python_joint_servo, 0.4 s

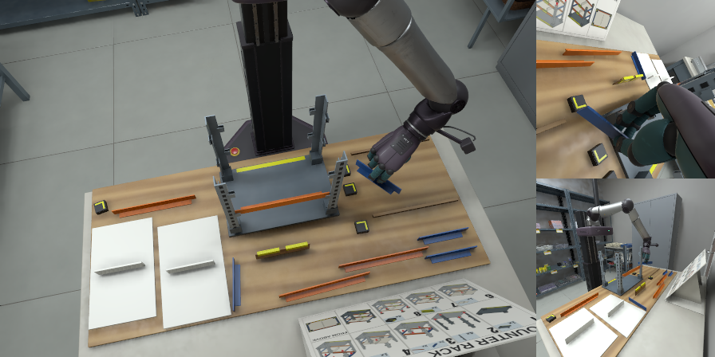R joints -13 86 37 74 88 -82 -41, 526 172 141, -9 -23 -97, 57 -81 14, 0, tips 15 38 124, 24 52 125, 6 53 125, -10 43 56, -22 41 51. Torso joints 972. Base. Camera 931 -137 992, -47 4 -88, 19 98 -5
arm.servo_j([-0.223, 1.502, 0.650, 1.296, 1.540, -1.432, -0.713])
arm.gripper.move(0.000)
arm.move_thumb(0.015, 0.038, 0.124)
arm.move_index(0.024, 0.052, 0.125)
arm.move_middle(0.006, 0.053, 0.125)
arm.move_ring(-0.010, 0.043, 0.056)
arm.move_little(-0.022, 0.041, 0.051)
torso.move(0.972)
base.move(0.000, 0.000, 0.000)

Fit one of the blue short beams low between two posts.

arm.servo_j([-0.126, 1.458, 0.705, 1.359, 1.729, -1.540, -0.526])
arm.move_thumb(0.016, 0.046, 0.122)
arm.move_index(0.023, 0.048, 0.124)
arm.move_middle(0.006, 0.049, 0.123)
